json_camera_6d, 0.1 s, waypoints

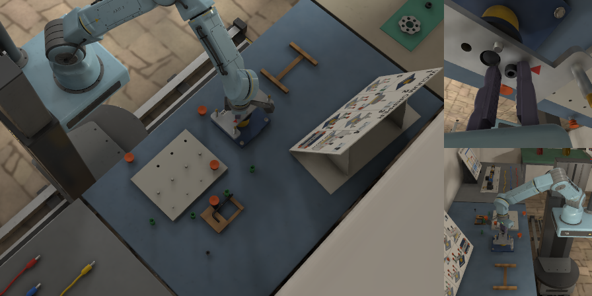R 49 -104 1644, -2 36 93, 2 93 -36, 19. Base. Camera 2387, 2 -37 -93
{"arm": {"position": [0.049, -0.104, 1.644], "rotation": [1.000, -0.012, 0.025, 0.020, 0.932, -0.362], "gripper": 0.019}, "base": [0.000, 0.000, 0.000]}

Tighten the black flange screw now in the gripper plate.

{"arm": {"position": [0.049, -0.105, 1.643], "rotation": [0.999, -0.018, 0.027, 0.026, 0.931, -0.364], "gripper": 0.021}, "base": [-0.001, 0.000, 0.000]}
